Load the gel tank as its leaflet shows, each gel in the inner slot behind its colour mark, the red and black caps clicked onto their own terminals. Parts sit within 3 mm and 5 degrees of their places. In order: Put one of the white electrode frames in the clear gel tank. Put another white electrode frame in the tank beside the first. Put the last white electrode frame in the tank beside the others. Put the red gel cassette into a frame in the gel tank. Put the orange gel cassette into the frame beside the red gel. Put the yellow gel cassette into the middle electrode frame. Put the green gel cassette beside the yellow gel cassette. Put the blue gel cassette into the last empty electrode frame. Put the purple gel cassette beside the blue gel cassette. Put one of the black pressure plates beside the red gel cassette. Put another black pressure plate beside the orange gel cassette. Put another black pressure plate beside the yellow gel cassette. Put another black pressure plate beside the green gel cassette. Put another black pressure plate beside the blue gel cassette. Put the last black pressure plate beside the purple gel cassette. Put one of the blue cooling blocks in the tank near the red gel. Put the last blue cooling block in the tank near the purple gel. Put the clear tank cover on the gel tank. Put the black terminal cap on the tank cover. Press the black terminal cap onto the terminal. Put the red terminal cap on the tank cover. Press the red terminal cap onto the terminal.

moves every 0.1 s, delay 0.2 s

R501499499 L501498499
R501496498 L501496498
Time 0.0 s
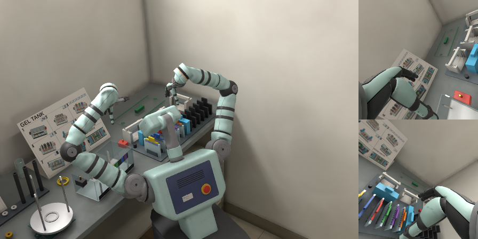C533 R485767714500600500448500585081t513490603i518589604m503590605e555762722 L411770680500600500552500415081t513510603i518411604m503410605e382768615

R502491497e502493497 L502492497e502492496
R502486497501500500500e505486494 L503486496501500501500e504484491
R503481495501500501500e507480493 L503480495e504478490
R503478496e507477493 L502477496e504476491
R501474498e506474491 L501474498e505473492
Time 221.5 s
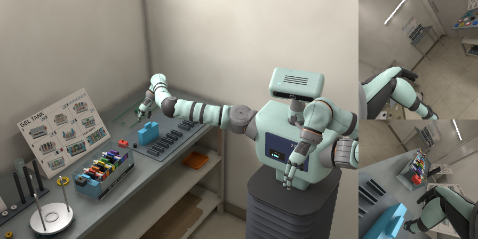C533 R449797720485598512430498429032t513509605i512570605m506536562e487747662 L581713499500600500562500578081t513510603i518411604m503410605e663702511

R503510502
R501505499
hold
hold
hold
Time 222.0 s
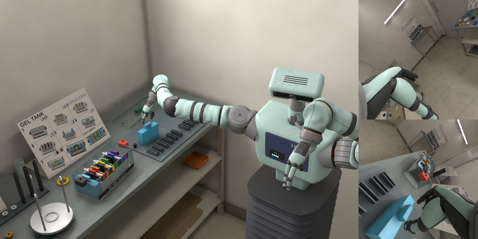C533 R451802724485598514434500425032t513509605i512570605m506536562e489750668 L581714499500600500562500578081t513510603i518411604m503410605e663702511

hold
R501499500
hold
hold
R501498500
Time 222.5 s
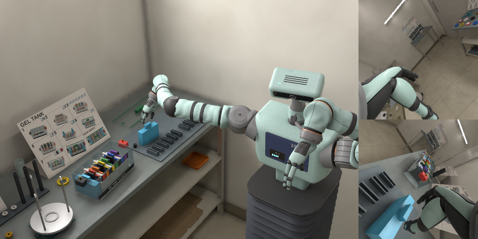C533 R452802724485598514434500425032t513509605i512570605m506536562e489750668 L581713499500600500562500578081t513510603i518411604m503410605e663702511

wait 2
R501505500
R501512499
R501513499
R501510499t500502500i501497500
R501506500t500505500i501495500
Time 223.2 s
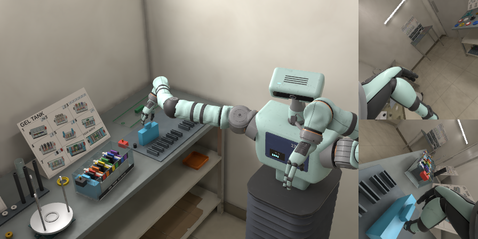C533 R451805724485598514434500425032t513509605i512570605m506536562e489752668 L581714499500600500562500578081t513510603i518411604m503410605e663702511

R502503500i500495500
R502500500t500504500i500495500
Rt500504500i500495500
Rt500499500i500495500
Rt500503500i500497500
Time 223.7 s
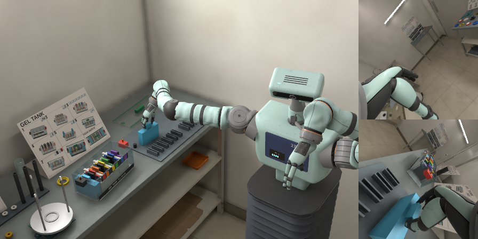C533 R451810723485598514434500425025t513513605i513564605m506536562e489755668 L581714499500600500562500578081t513510603i518411604m503410605e663702511

Rt501509498i501491498m500500499
Rt501516497i502486497m500500497
R502496500t501517496i502485496
R502485500t501518496i502484496m500500497
R501472499m500500497
R499459496t501517497
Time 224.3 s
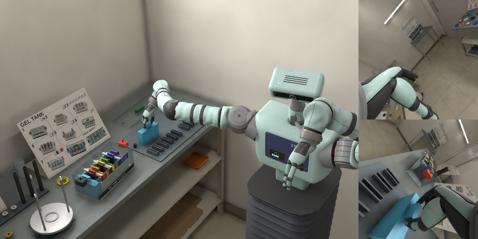C533 R451809723485598514434500425022t513514604i513562605m506536560e489755668 L581714499500600500562500578081t513510603i518411604m503410605e663702511

R497451492m500500497
R493455486499504501500
R489466483499509501500
R489477484500514500500i501483496m500500498
R490485486500517500500
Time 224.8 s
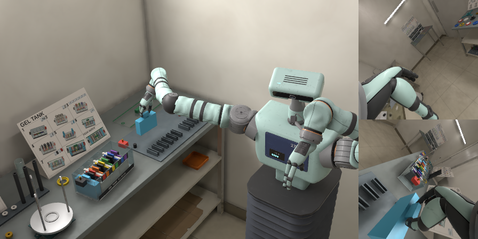C533 R449789720485598514432500427022t513515604i513562605m506536555e488743664 L581713499500600500562500578081t513510603i518411604m503410605e663702511

R490489486500518501500
R490490484500519501500
R488490481500519501500m500501499
R486491479500518500500
R486491478500518500500
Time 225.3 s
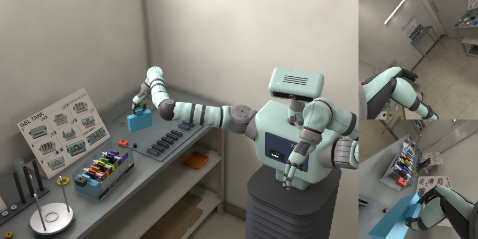C533 R443781711490598518412500452022t513515604i512562605m506536554e485743648 L581713499500600500562500578081t513510603i518411604m503410605e663702511

R485491479500518500500
R485491479500518500500
R486491479500518501500
R486490478500518501500
R485490478500518500500
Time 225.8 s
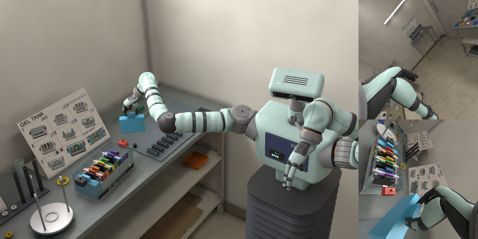C533 R434777699498598521401501486022t513515604i512562605m506537553e485749631 L581714499500600500562500578081t513510603i518411604m503410605e663702512

R485490479500518500500
R485490479500519501500
R486491479500519501500
R487491480500518500500
R490493484500517500500t500517497i503483496
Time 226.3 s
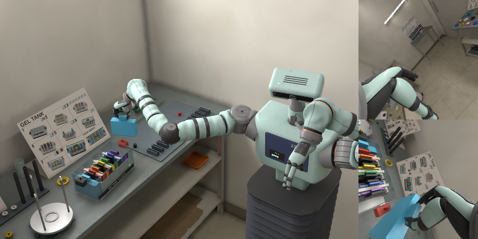C533 R426773686505598520402500522022t513515604i512562605m506537553e487753620 L581714499500600500562500578081t513510603i518411604m503410605e663702512

R493497488500516501500
R494507490500510501500
R495515491
R498515494
R500510498
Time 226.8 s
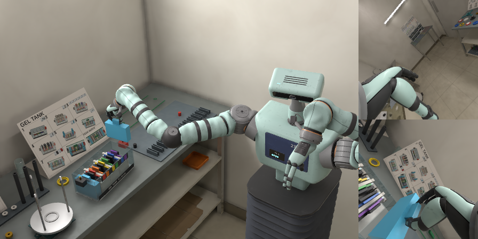C533 R420773677510598518413500550022t513515605i513562605m506537553e488755616 L581714499500600500562500578081t513510603i518411604m503410605e663702512

R502504500
hold
hold
R502497500
hold
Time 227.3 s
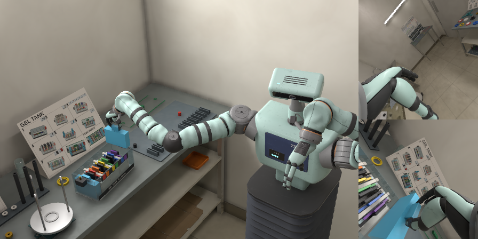C533 R419779676510598518413500550022t513515605i513562605m506537553e489759615 L581713499500600500562500578081t513510603i518411604m503410605e663702512

hold
R502499500
R502502500500501500500
R502503500
R502503500
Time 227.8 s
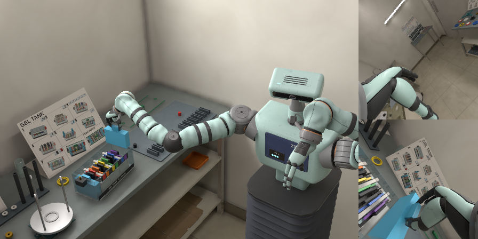C533 R419780676510598518413500550022t513515605i513562605m506537553e489760615 L581714499500600500562500578081t513510603i518411604m503410605e663702512

R502503500
R501502500
R501500500
hold
hold
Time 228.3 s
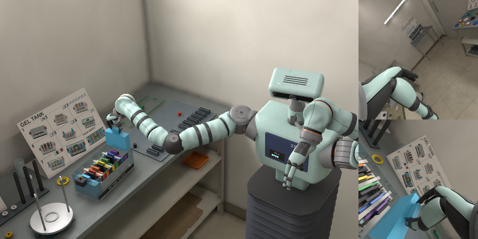C533 R419783676510598518414500550022t513515605i513562605m506537553e489762615 L581714499500600500562500578081t513510603i518411604m503410605e663702512

hold
hold
hold
R503496499
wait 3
R502505500
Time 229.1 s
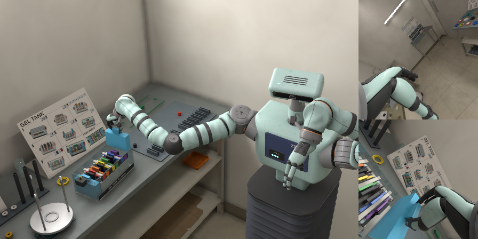C533 R419783676510598518414500550022t513515605i513562605m506537553e490762614 L581714499500600500562500578081t513510603i518411604m503410605e663702512

R502514500500501500500
R502520500
R502522500
R502523500
R502524500
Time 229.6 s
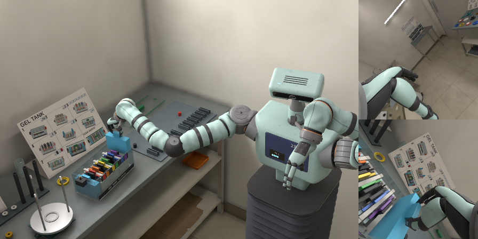C533 R419790676511598518414500551022t513515605i513562605m506537553e490766614 L581714499500600500562500578081t513510603i518411604m503410605e663702512

R502524500t502517497
R502524500
R502519500
R502514500t501513497i501487497
R502507500t500504499i500496499
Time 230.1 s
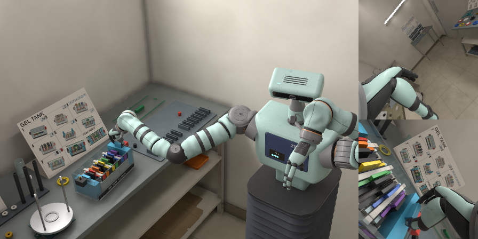C533 R419805676511598518414500551022t513515605i513562605m506537553e492776614 L581714499500600500562500578081t513510603i518411604m503410605e663702512

R502500500t500499500i500501500
Rt500499500
Rt500498500i500502500
Rt500498500i500502500
R501498500t500495500i500506500m500500501
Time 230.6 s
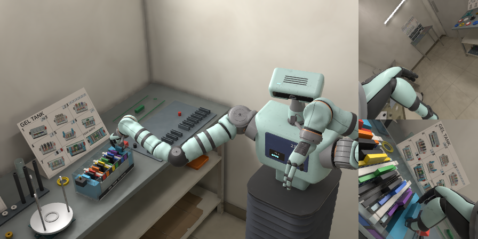C533 R419810676511598518414500551025t513513605i513564605m506537553e493778615 L581714499500600500562500578081t513510603i518411604m503410605e663702512

Rt500496500i500505500m500499505
Rt500498500m500498506
Rm500499506
Rm500500505
R502493500
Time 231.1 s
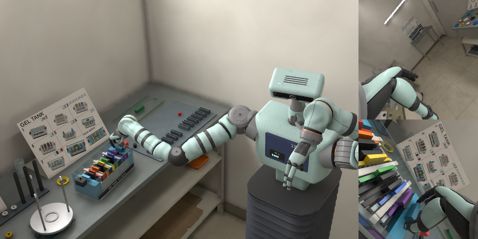C533 R419810675511598518414500551031t513509605i513569605m506536557e493778615 L581714499500600500562500578081t513510603i518411604m503410605e663702512

R502482500
R501472500
R501468500
R502470500m500500501
R502476501
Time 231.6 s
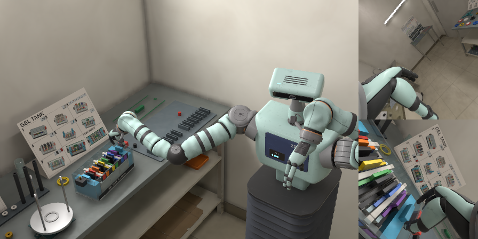C533 R419805676511598518414500551031t513509605i513569605m506536562e492774614 L581714499500600500562500578081t513510603i518411604m503410605e663702512

R501484500
R501492500
hold
hold
hold
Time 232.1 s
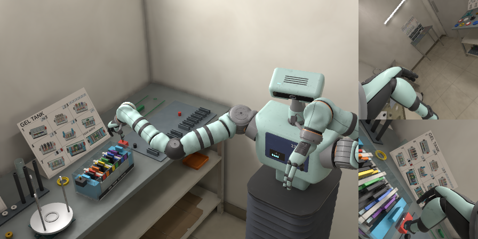C533 R419793675511598518414500551031t513509605i513570605m506536562e491768614 L581714499500600500562500578081t513510603i518411604m503410605e663702512

hold
hold
R501499501
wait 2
R501498500
Rt500499500i500502500m500500502
Rt499494501i501508501m499502515
Rt500487500i503515500m498518533
Rt500483499i504515499m498538539
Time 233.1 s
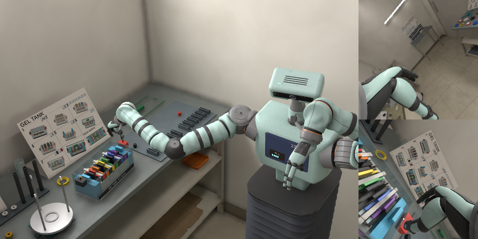C533 R419793676511598518414500551032t513508605i513571605m505536564e491768614 L581714499500600500562500578081t513510603i518411604m503410605e663702512

Rt500486498i504511498m499546528
Rm500538510
Rt500497499m500522501
hold
hold
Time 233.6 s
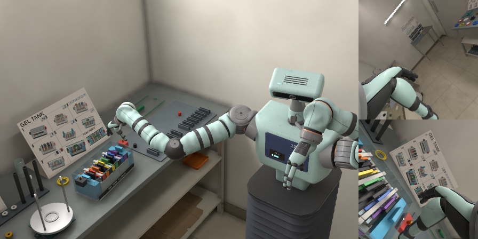C533 R419793676511598518414500551081t513490603i518588604m503583606e491768614 L581714499500600500562500578081t513510603i518411604m503410605e663702512

B497495500
B491483500
B484470501
B479460501
B475453500
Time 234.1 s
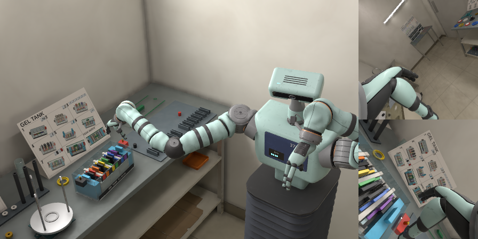C533 R418791678510598519414499551081t513489603i518589604m503589606e489768618 L580714501500600501562500578081t513510603i518411604m503410605e662702515

R499502505499500500500 B474451500
B476455501
R502496495 B480462501
B486473500
B493486500
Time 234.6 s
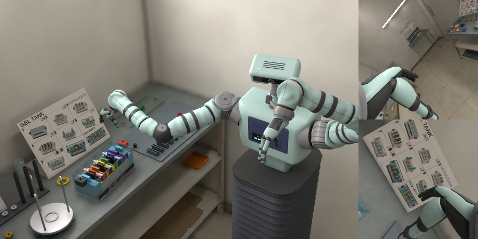C533 R405794708511598517414501551081t513489603i518589604m503589606e478768643 L567713532500600499562501578081t513510603i518411604m503410605e651701541

hold
hold
hold
hold
hold
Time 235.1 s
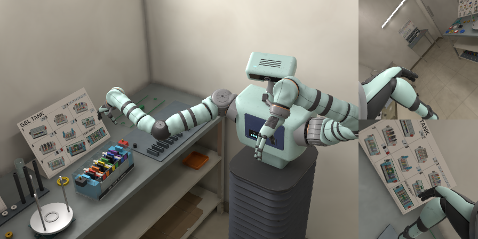C533 R403792710510598518414500551081t513489603i518589604m503590606e475768650 L566714534500600500562500578081t513510603i518411604m503410605e648702548

hold
hold
hold
hold
hold
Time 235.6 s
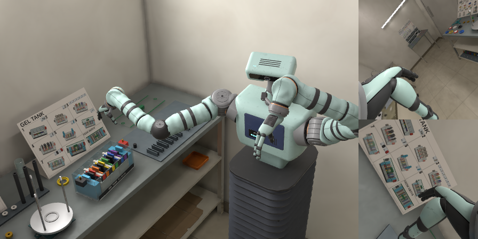C533 R403793712510598518414500551081t513489603i518589604m503590606e475768650 L565713536500600499562500578081t513510603i518411604m503410605e648701548

hold
hold
hold
hold
hold
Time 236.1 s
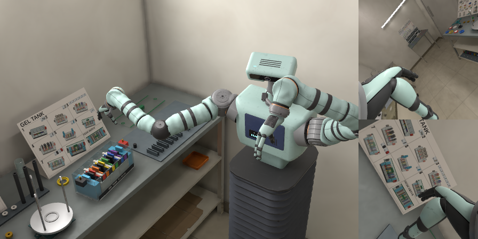C533 R403793712510598518414500551081t513489603i518589604m503590606e475768650 L565713535500600500562500578081t513510603i518411604m503410605e648702548

hold
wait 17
Re500507504
Re501521512
Re502530519
Re503530524
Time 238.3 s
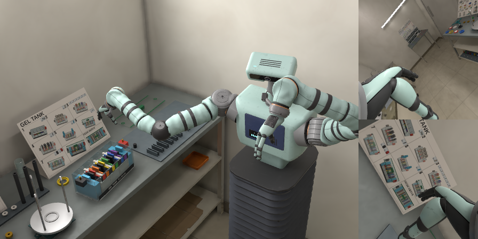C533 R403793711510598518414500551081t513489603i518589604m503590606e475769651 L565714535500600500562500578081t513510603i518411604m503410605e648701548

Re503527527
Re504524529
Re504520528
hold
hold
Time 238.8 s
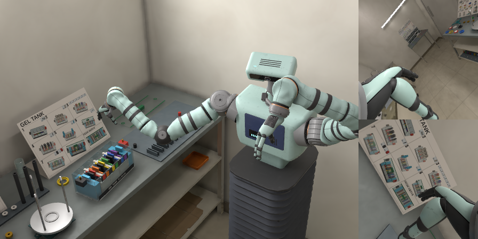C533 R403793712511598518414500551081t513489603i518589604m503590606e476785664 L565713535500600500562500578081t513510603i518411604m503410605e648701548

hold
hold
hold
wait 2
R508496517499500501500t500506501i500496501m500498500
R514494534499500503500t500512501i500489501m500493499
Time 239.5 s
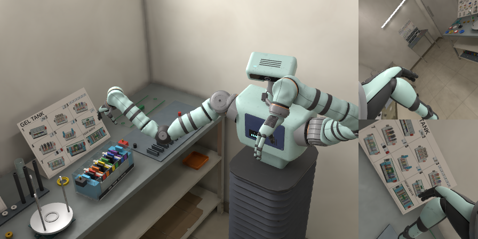C533 R403793712510598518414500551081t513489603i518589604m503590606e476787668 L565714535500600500562500578081t513510603i518411604m503410605e648701548

R518493544499500504500t500516501i500485501m500488500e501505524
R520493548499501503500t500513500i500488500m500488500e501503527
R520493549498501503500t500512500i500489500m500488500e500500527
R520492549498501504500t500507500i500490500m500488500
R520492549499501504500t500507500i500495500m500489500
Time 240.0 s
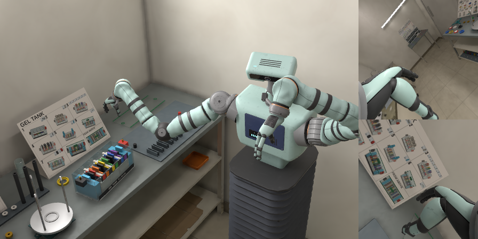C533 R409791730506599516414497551060t513504604i518574605m503579605e476789678 L565713535500600500562500578081t513510603i518411604m503410605e648701548

R521492549499500504500t500505500i500496500m500495500
R521492549499500504500t500501500i500499500m500500499
R520492549499501504500t500504500i500495500m500499500
R520492549499501503500t500501500i500499500m500498500
R520492549499501503500t500504499i500497499m500498500
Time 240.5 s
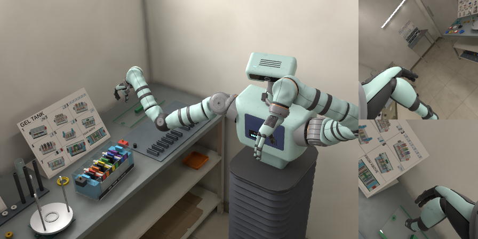C533 R418788758499599512415493552040t513513604i518565605m503567605e476785695 L565714535500600500562500578081t513510603i518411604m503410605e648702548

R520492549500501504500t500499500i500501500m500498500
R521494549500501504500t500499500
R521501548499501504500e519490538
R518510544499500504500
R514526533500500503500
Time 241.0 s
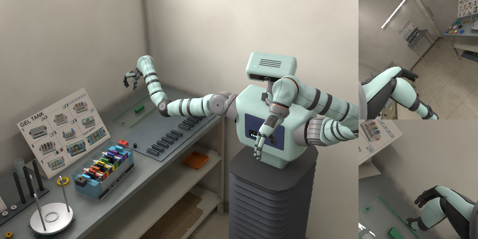C533 R427785786492599509416489553036t513515604i518563605m503564605e480777715 L565714535500600500562500578081t513510603i518411604m503410605e648702548

R509542519
R504550508
R502550502
R502544500
R502537500
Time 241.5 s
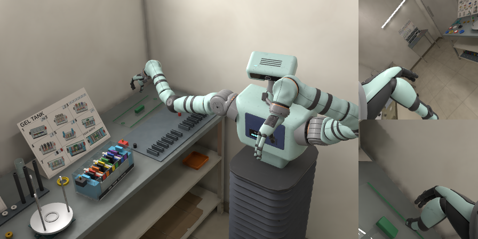C533 R432802801488599507417486553037t513515604i518564605m503564605e489783726 L565713535500600500562500578081t513510603i518411604m503410605e648702548

R502528500
R502519500
R501509499
hold
hold
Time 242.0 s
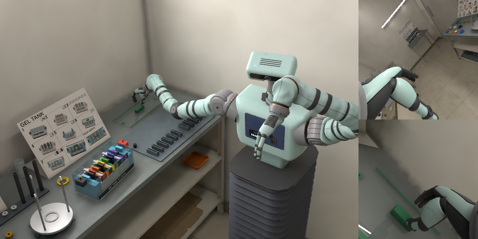C533 R433822802488599508417486554037t513515604i518564605m503564605e494791725 L565713535500600500562500578081t513510603i518411604m503410605e648702548

R501498500
hold
hold
R501506500
R501514500
R501515501
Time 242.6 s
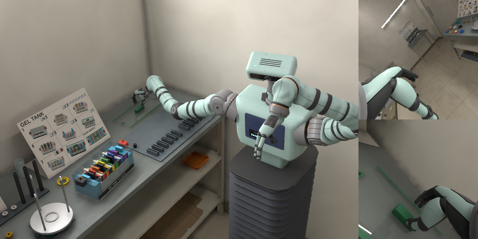C533 R432823801488599508417486554037t513515604i518564605m503564605e494792725 L565714535500600500562500578081t513510603i518411604m503410605e648702548

R501512501t500502500i500497500m500498500
R501508500t500505500i500494500m500495500
R501503500
Rt500504500i500494500m500495500
R502499499t500504500i500494500m500495500
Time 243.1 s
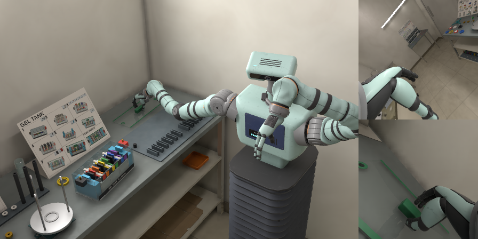C533 R432830802488599508417486554033t513516604i518561606m503562605e496793726 L565713535500600500562500578081t513510603i518411604m503410605e648702548

Ri500494500m500495500
Rt500504500i500494500m500495500
Rt500504500m500495500
Rt500499500i500499499m500495500
Rt500504499i500495498m500499499
